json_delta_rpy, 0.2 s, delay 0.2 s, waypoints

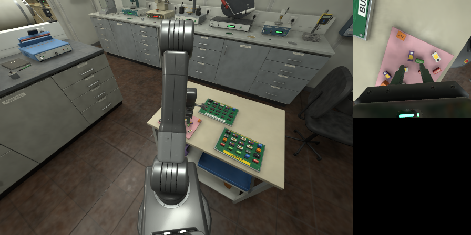R 487 -142 53, 0 0 -100, -99 17 0, 41. Base. Camera -90 -8 737, 66 -6 -75, -9 -100 0

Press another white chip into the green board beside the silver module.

{"arm": {"position": {"x": 27.3, "y": 9.7, "z": 0.6}, "rotation": {"roll": 0.0, "pitch": 0.1, "yaw": 1.6}}, "base": {"forward": -0.1, "left": -0.1, "turn_left": 0.0}}
